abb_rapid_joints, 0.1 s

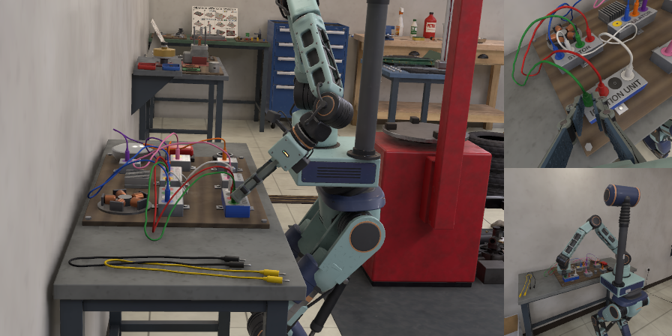R joints -59 37 31 107 -62 75 144, 268 407 70, 64 -24 -73, -35 -94 1, 18. Torso joints 306. Base. Camera 440 2002 548, -12 -96 -25, -99 11 5
MoveAbsJ [-59.1,37.4,30.6,106.5,-62.1,74.9,143.6], vmax, fine, tool0;
g_MoveTo 17.8;
Set_torso [305.5];
Set_base [0.0,0.0,0.0];

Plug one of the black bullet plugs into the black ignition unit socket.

MoveAbsJ [-58.9,34.9,32.8,105.2,-59.2,77.0,141.5], vmax, fine, tool0;
Set_base [-0.1,-0.1,0.0];
